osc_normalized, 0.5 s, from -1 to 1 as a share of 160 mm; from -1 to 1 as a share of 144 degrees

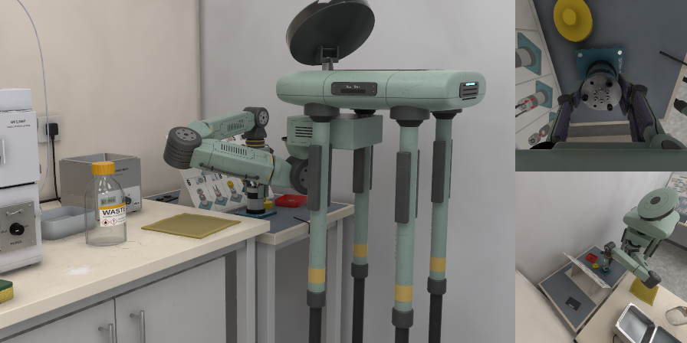R 471 -110 81, 0 0 -100, -99 11 0, 55. Base. Camera -638 1530 477, 55 -82 -16, -83 -56 0

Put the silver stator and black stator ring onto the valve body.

[0.000, 0.000, -0.009, 0.000, 0.000, 0.003, -0.23, 0.000, 0.000, 0.000]
